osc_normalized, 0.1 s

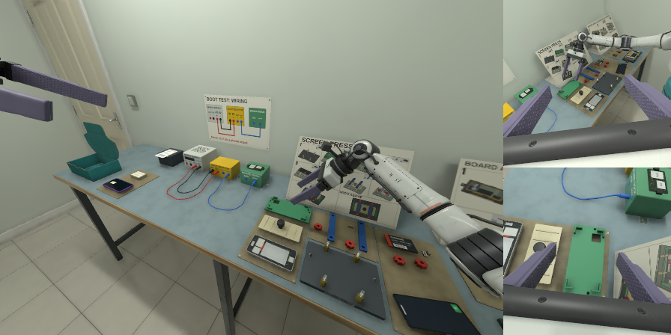R 654 -258 114, 35 54 -76, 83 -55 0, 106. L 463 217 472, 12 -92 -38, -99 -14 3, 128. Base. Camera 160 -12 506, 87 -12 -48, -13 -99 0

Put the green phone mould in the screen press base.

[0.011, 0.015, -0.032, 0.000, 0.000, 0.000, -0.66, 0.000, 0.000, 0.000, 0.000, 0.000, 0.000, -1.00, 0.000, 0.000, 0.000]
